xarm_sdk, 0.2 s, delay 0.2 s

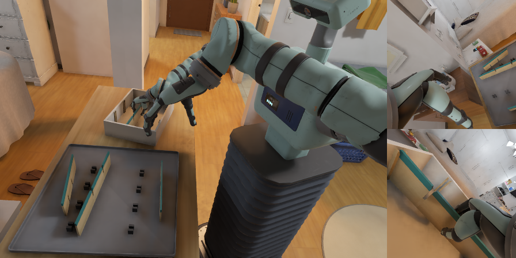R 426 -526 49, 6 -10 -99, 83 -55 10, 17, tips 13 24 104, 17 54 105, 4 54 105. L 497 117 443, 0 0 -100, -100 0 0, 81, tips 13 10 103, 18 -89 104, 3 -90 105. Base. Camera 650 510 749, -37 -71 -59, -92 38 12
right.set_servo_cartesian([426.4, -526.4, 48.6, 174.1, 2.9, 56.3])
right.set_gripper_position(183)
right.move_thumb(12.6, 24.0, 104.3)
right.move_index(17.0, 54.0, 105.2)
right.move_middle(3.6, 53.8, 105.0)
left.set_servo_cartesian([497.2, 116.8, 443.1, -180.0, 0.0, -90.0])
left.set_gripper_position(850)
left.move_thumb(12.7, 10.3, 103.3)
left.move_index(17.8, -89.1, 104.3)
left.move_middle(3.5, -89.5, 105.2)
base.move(0.0, 0.0, 0.0)

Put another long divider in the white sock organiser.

right.set_servo_cartesian([427.6, -525.6, 111.9, 174.1, 2.8, 56.4])
right.set_gripper_position(210)
right.move_thumb(12.7, 22.5, 104.2)
right.move_index(18.0, 56.0, 105.2)
right.move_middle(3.6, 54.7, 105.1)
left.set_servo_cartesian([497.3, 116.9, 443.0, -180.0, 0.0, -90.0])
